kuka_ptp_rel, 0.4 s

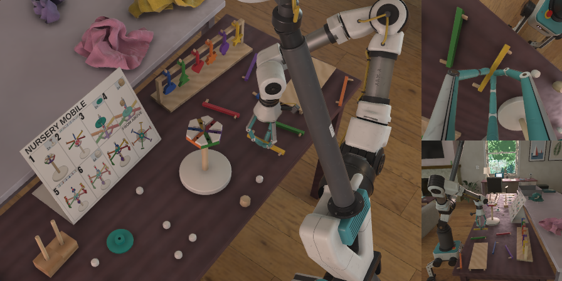R joints 14 134 5 129 -56 59 128, 454 -263 32, 0 1 -100, 5 100 1, 5, tips 0 -11 197, 3 7 197, -4 7 197. Torso joints 90. Base. Camera 2 836 1574, 31 -52 -79, -87 -50 -1

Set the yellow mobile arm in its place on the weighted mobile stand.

PTP_REL {A1 -6.56, A2 2.62, A3 0.47, A4 -3.10, A5 2.64, A6 -1.31, A7 -2.72}
GRIP(51.1)
SET_torso({t1 38.9})
